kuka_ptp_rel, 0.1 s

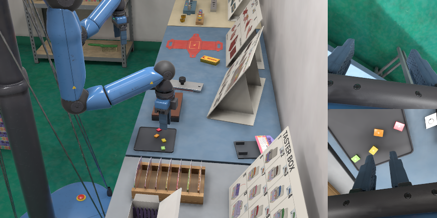R joints 7 -8 115 1 -108 35, 380 -252 73, 0 1 -100, 67 74 1, 27. L joints 34 16 99 0 -115 -34, 445 457 135, 0 0 -100, 0 100 0, 94. Torso joints 755. Base. Camera -133 -1442 965, 33 78 -54, 92 -40 -1

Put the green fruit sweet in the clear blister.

R: PTP_REL {A1 2.05, A2 -0.67, A3 0.23, A4 -0.20, A5 0.43, A6 -5.88}
